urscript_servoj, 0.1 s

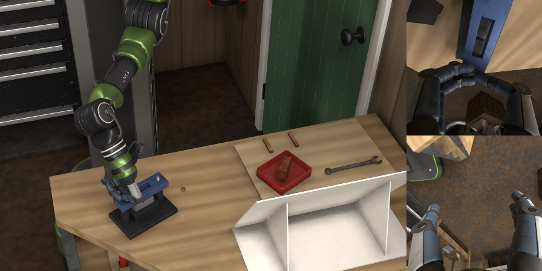R joints -2 55 20 1 -115 2, 661 -198 184, 0 0 -100, 100 0 0, 126, tips 0 -75 146, 12 74 147, -12 74 147. L joints -12 20 67 -37 -72 -108, 616 168 99, -1 -1 -100, 61 80 -1, 0, tips 0 8 126, 12 -9 131, -12 -4 128. Torso joints 828. Base. Camera 1667 448 1285, -74 -6 -67, -8 100 0
servoj([-0.0348, 0.9562, 0.3515, 0.0249, -2.0057, 0.0371]) # right
rq_move(0) # right
set_thumb([0.000, -0.075, 0.146]) # right
set_index([0.012, 0.074, 0.147]) # right
set_middle([-0.012, 0.074, 0.147]) # right
servoj([-0.2151, 0.3456, 1.1735, -0.6496, -1.2573, -1.8827]) # left
rq_move(255) # left
set_thumb([0.000, 0.008, 0.126]) # left
set_index([0.012, -0.009, 0.131]) # left
set_middle([-0.012, -0.004, 0.128]) # left
set_torso([0.828])
set_base([0.000, 0.000, 0.0000])

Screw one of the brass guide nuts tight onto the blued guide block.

servoj([-0.0348, 0.9587, 0.3465, 0.0246, -2.0030, 0.0370]) # right
servoj([-0.1674, 0.2504, 1.3063, -0.4105, -0.9616, -2.4788]) # left
rq_move(254) # left
set_thumb([0.000, 0.007, 0.126]) # left
set_index([0.012, -0.004, 0.128]) # left
set_middle([-0.012, -0.003, 0.128]) # left
set_base([0.000, 0.000, -0.0002])
